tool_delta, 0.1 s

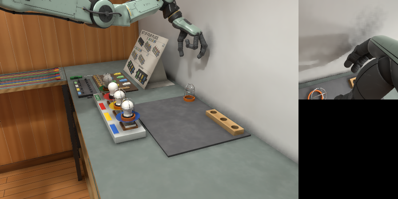R 183 273 1160, 0 100 0, 91 0 -41, 65, tips 19 14 149, 30 99 150, 8 98 150, -13 48 80. Base. Camera 512, -1 39 92, 100 3 0

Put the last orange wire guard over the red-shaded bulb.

R500500522500500500501t500500500i500500500m500500500r500500499 B500500500
